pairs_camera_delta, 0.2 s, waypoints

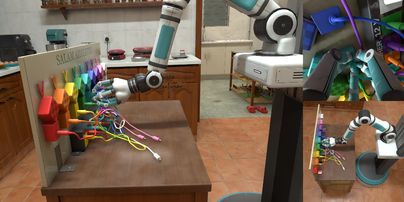R -227 -8 948, -94 32 10, 10 55 -83, 3, tips 0 -9 144, 7 -3 142, 4 7 143, -5 11 145, -17 -4 143. Base. Camera 1184, -4 -96 -28

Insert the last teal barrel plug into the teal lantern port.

position x=-4 y=+0 z=+0 rotation rx=+0.0 ry=+0.0 rz=+0.2 grip=+32 thumb thumb_x=+0 thumb_y=+28 thumb_z=-23 index index_x=-33 index_y=+11 index_z=-33 middle middle_x=-20 middle_y=-29 middle_z=-34 ring ring_x=+22 ring_y=-34 ring_z=-37 little little_x=+34 little_y=+9 little_z=-30 | base forward=+0 left=+0 turn_left=+0.0
